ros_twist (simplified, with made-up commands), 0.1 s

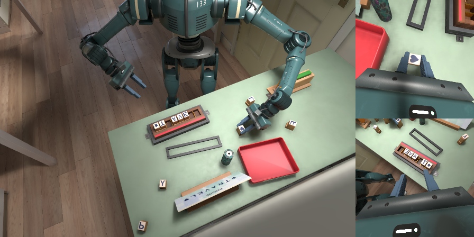R 453 -179 219, 19 64 -74, 96 -28 1, 45. L 516 273 41, 24 -59 -77, -93 -38 0, 28. Base. Camera 951 71 884, -49 -10 -87, -9 99 -7

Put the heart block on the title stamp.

right_twist: {linear: {x: 0.000, y: 0.000, z: 0.000}, angular: {x: 0.00, y: 0.00, z: 0.00}}
right_gripper: {position: 0.045}
left_twist: {linear: {x: 0.000, y: 0.000, z: 0.000}, angular: {x: 0.04, y: -0.01, z: 0.00}}
left_gripper: {position: 0.020}
cmd_vel: {linear: {x: 0.000, y: 0.000}, angular: {z: 0.00}}
